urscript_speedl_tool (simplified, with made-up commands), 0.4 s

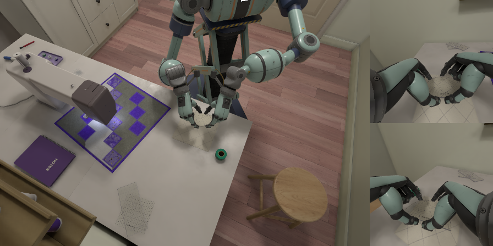R 58 713 393, 54 83 -11, -20 0 -98, 40, tips 15 9 124, 15 82 125, 6 44 64, -10 42 56. L 97 712 389, -46 89 -3, -4 2 100, 34, tips 15 -11 124, 15 -76 125, 6 -45 63, -10 -43 55. Camera 794, 0 89 46, 100 0 0

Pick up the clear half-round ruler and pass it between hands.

right: speedl(in_tool([0.000, 0.000, 0.000, 0.00, 0.00, 0.00]), a=5)
right: rq_move(190)
right: set_thumb([0.000, 0.000, 0.000])
right: set_index([0.000, 0.000, 0.000])
right: set_middle([0.000, 0.000, 0.000])
right: set_ring([0.000, 0.000, 0.000])
left: speedl(in_tool([0.000, 0.000, 0.000, 0.00, 0.00, 0.00]), a=5)
left: rq_move(161)
left: set_thumb([-0.006, 0.039, 0.003])
left: set_index([-0.002, -0.035, 0.005])
left: set_middle([0.000, 0.000, 0.000])
left: set_ring([0.000, 0.000, 0.000])
